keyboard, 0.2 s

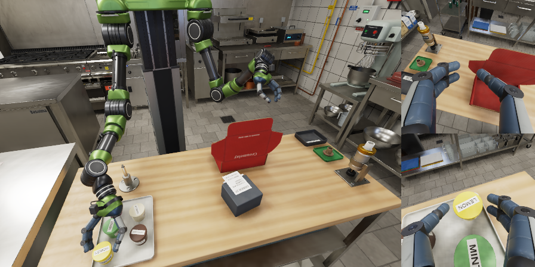R -316 618 263, -3 60 -80, -100 0 3, 67, tips 0 -43 146, 12 41 146, -12 41 146. L 325 364 778, 32 58 -75, -92 0 -39, 30, tips 0 24 146, 12 -23 146, -12 -23 146. Base. Camera 672, -1 58 81, 100 1 0

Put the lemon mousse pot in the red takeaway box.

R> f9 s3 x1
